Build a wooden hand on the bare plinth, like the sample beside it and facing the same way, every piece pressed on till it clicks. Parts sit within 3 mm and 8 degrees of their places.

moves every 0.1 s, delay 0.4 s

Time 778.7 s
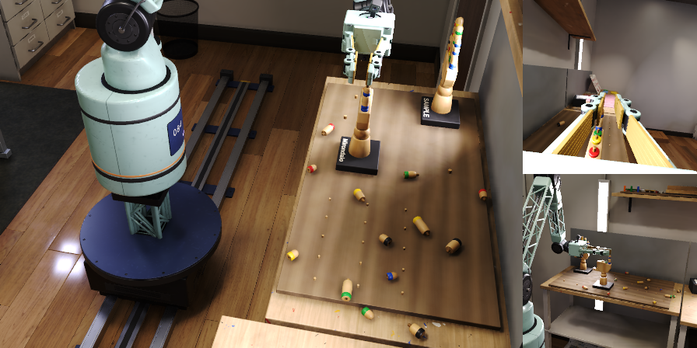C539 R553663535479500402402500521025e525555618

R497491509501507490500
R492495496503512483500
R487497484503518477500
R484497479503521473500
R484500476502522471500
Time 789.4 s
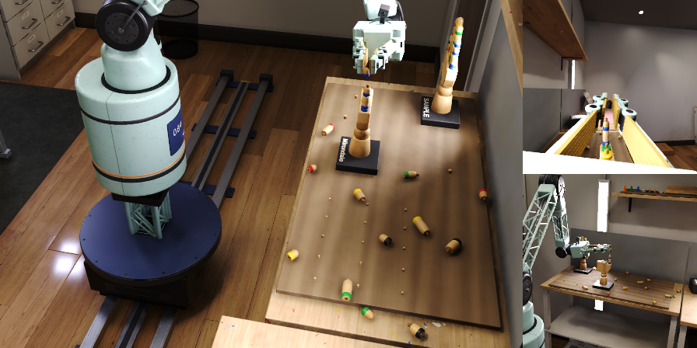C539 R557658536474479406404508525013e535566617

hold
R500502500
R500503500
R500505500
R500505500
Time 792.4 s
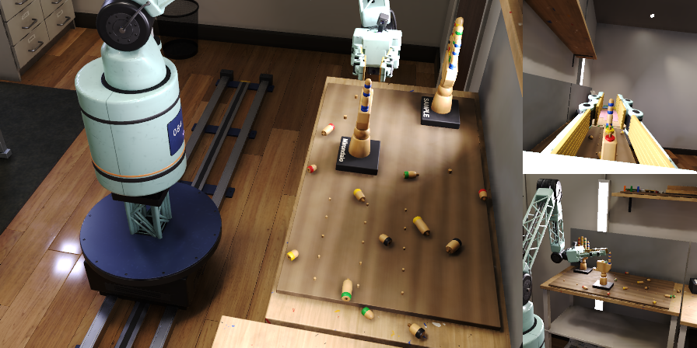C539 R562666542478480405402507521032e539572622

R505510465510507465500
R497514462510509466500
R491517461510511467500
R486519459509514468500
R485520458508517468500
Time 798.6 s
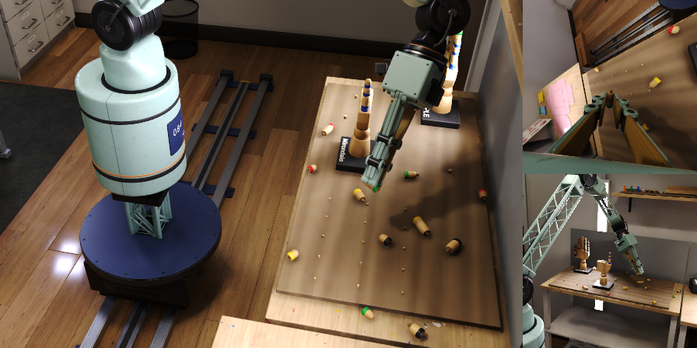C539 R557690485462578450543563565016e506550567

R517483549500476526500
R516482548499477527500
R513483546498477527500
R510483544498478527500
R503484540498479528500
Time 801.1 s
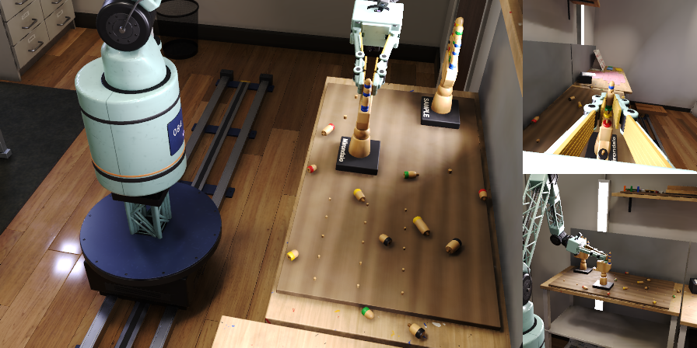C539 R559673541480526406402500521016e517548621

hold
R500504500
R500502500
hold
hold
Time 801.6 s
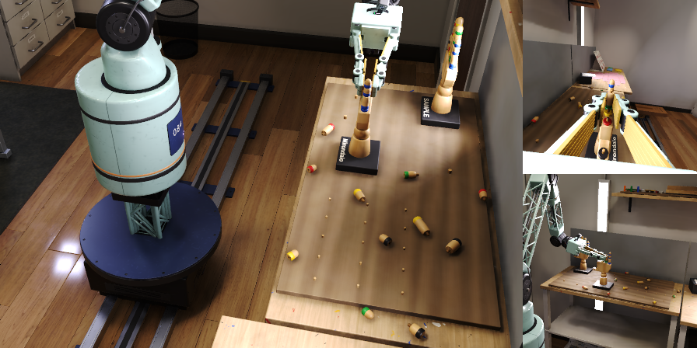C539 R559674541480525405402501521016e519550621

R500500500500500500500
hold
hold
hold
R500500500500500500511
hold
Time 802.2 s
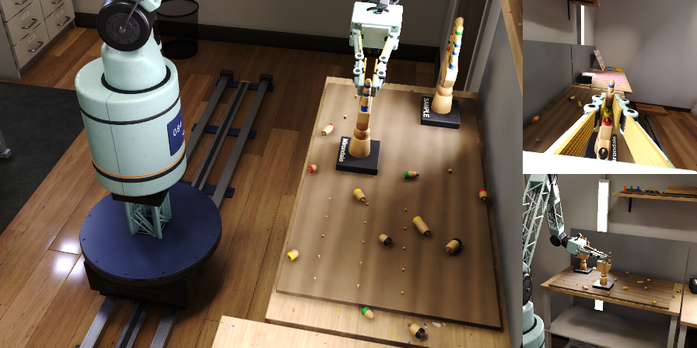C539 R559674542480526405402500521016e518549621

hold
hold
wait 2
R500497500497500501500
R500489498492500502500
R500482497486500503500
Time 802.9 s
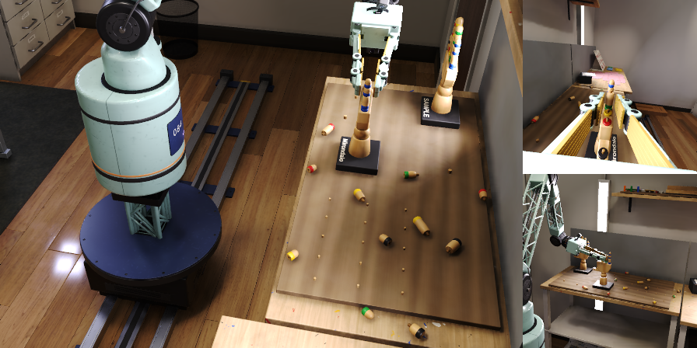C539 R559674541480526405402501521028e518549621

R497476497482500504500
R494477499483500503500
R488485502489501502500
R487495503
R491501502
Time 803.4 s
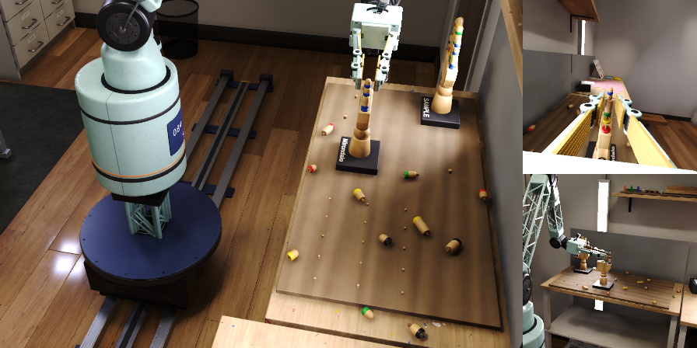C539 R558667541480510403402500520028e523553622

R497504500
R500505500
R500505500
R500507500
R500508500501500500500
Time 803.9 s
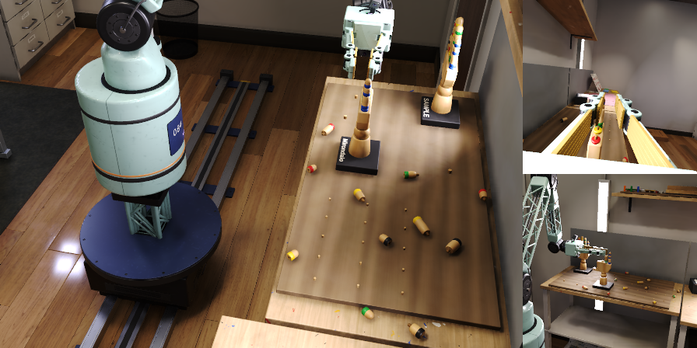C539 R554664541479500402402500521028e525556623

hold
R500505500
R500500500
R500497500
R500497500
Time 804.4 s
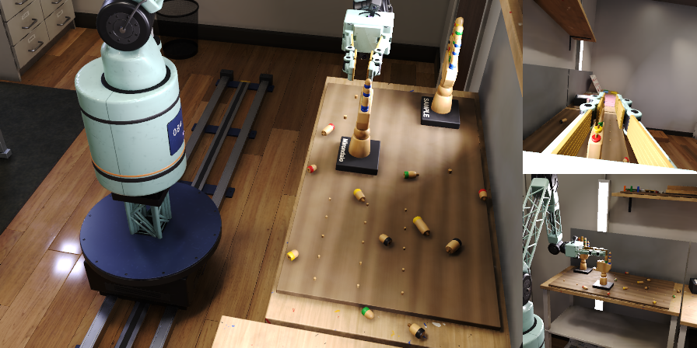C539 R554665541479498402402501521028e527557623

hold
hold
R503495509500501498503
R506491518500502495500
R509492518500506486500
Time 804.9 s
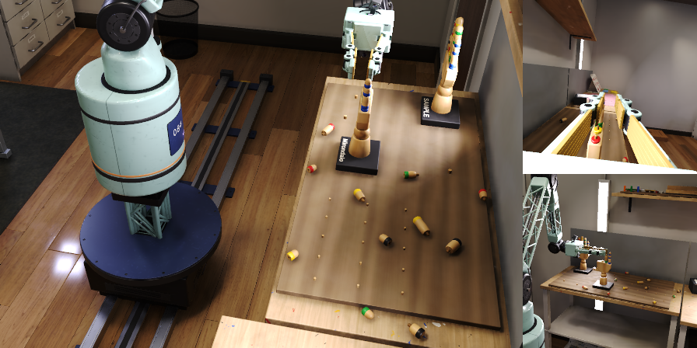C539 R554664541479500402402500521028e525556623

R509496509499511478500
R511500501498515471500
R512502499498516468500
R513504497497517467500
R513505496497517468500
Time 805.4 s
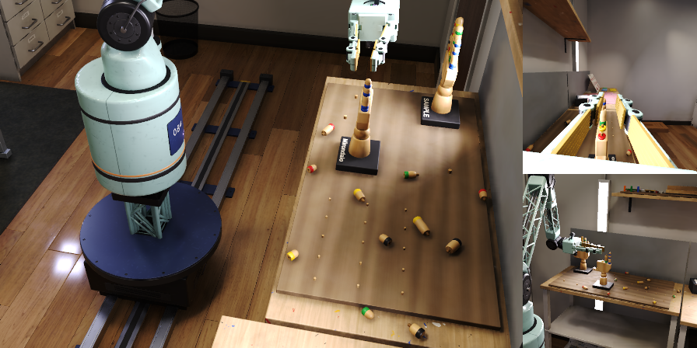C539 R557661547473503404405514527031e524554626

R513506494496517468500
R512506493496517468500
R513508491495517469500
R513509490495518469500
R513510490495519470500
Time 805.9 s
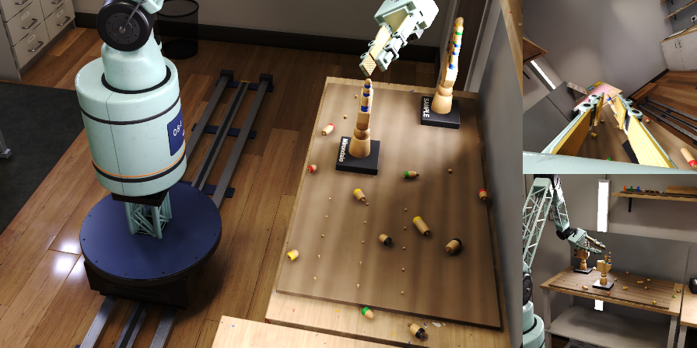C539 R563663546451521415440562550031e526557620

R511510489495520470500
R510512489494521471500
R509512490493522472500
R509514491494523473500
R508515491494524473500
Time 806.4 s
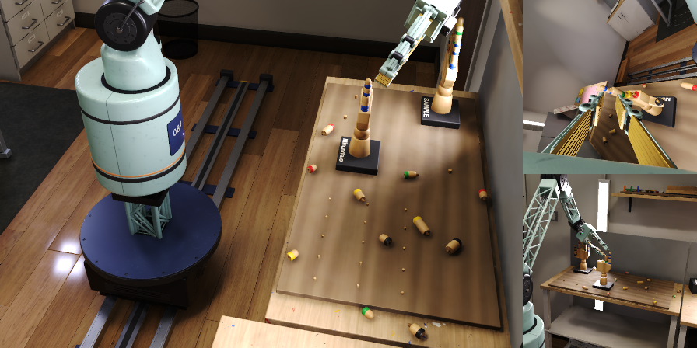C539 R570667542442543431502585552031e527558610

R507517490494525474500
R507518491494526475500
R507519491495527476500
R506519492496528476500
R506520492496529477500
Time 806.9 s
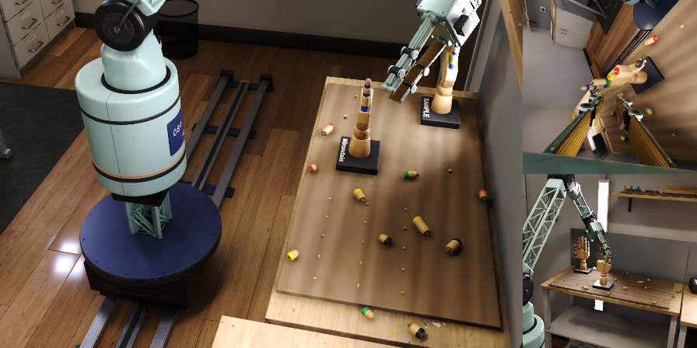C539 R575674537443564449561575526031e525557599

R506520492497530478500
R508521491498531479500
R507521491498531480500
R508521491498531481500
R508520491498532481500
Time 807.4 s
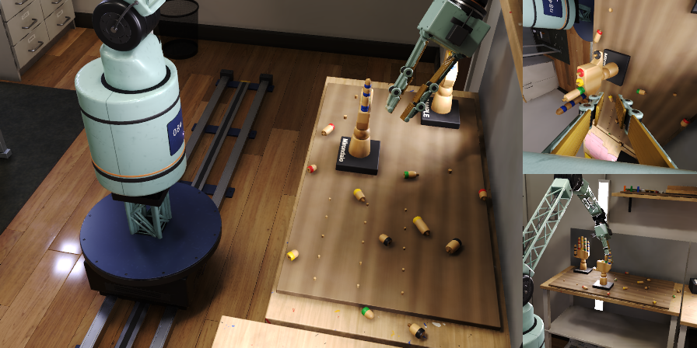C539 R579686532453583471588540474031e521556586

R508520490499533481500
R508520491500533482500
R509519490500533483500
R509519490500533484500
R508518491500531485500
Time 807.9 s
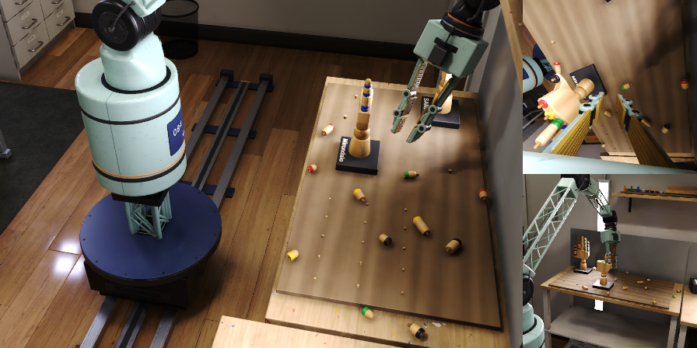C539 R582696527469594488569514429031e516555577

R507517492501528486500
R506512494501521489500
R504508495501514493500
R502504498500507496500
hold
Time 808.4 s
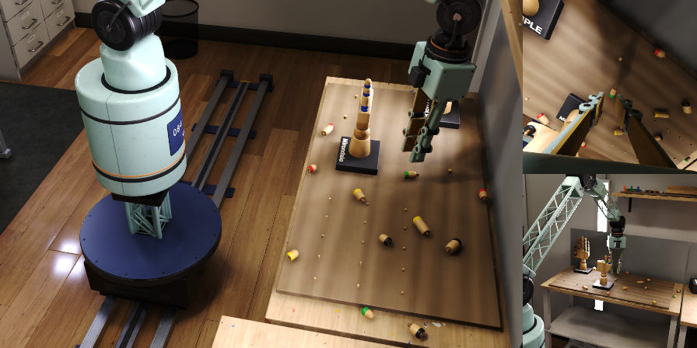C539 R587706522491600499519500402031e510553568

hold
hold
hold
hold
R499511501
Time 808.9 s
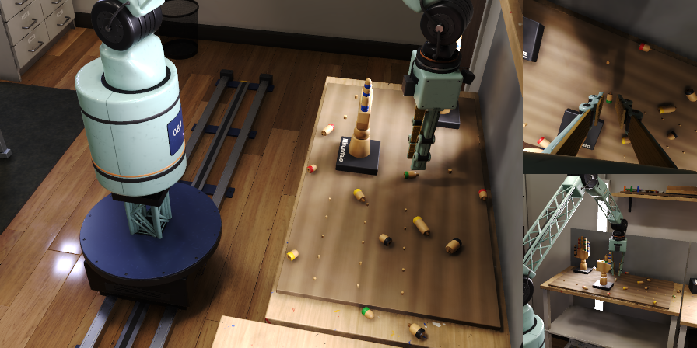C539 R589709521500600500501500400031e507552565

R499522500500501500500
R500527500
R500522500
R500513500
hold
hold
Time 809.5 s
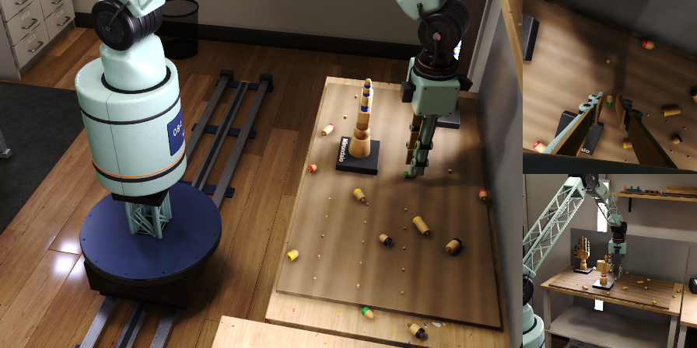C539 R588715521500600500500500400031e509553565

hold
R500500500500500500469
hold
hold
hold
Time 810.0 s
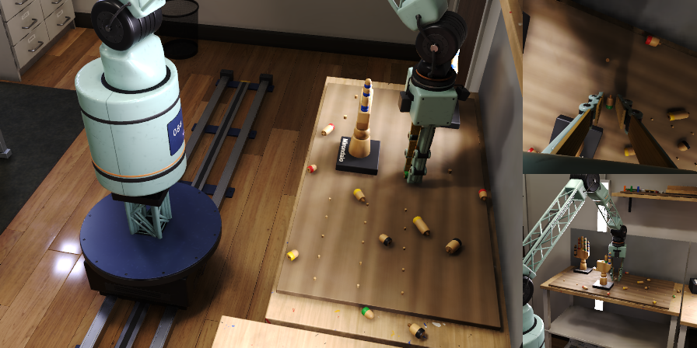C539 R588719521500600500500500400031e511556563

hold
hold
hold
hold
R500487500
